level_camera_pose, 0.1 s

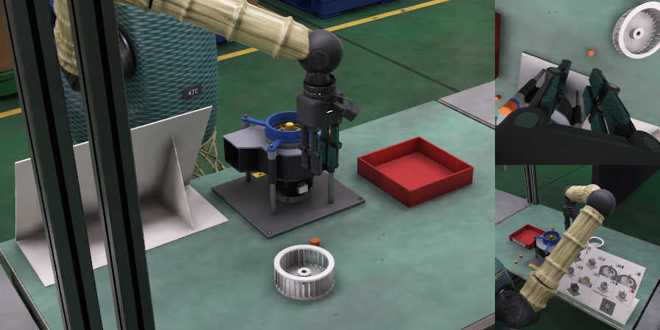R 112 805 1458, 0 100 0, -81 0 -59, 31. Base. Camera 987, -2 49 87, 100 4 0
R528701614500600500419500441031 B500500500

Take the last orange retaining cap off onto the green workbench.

R531694624500600500419500441031
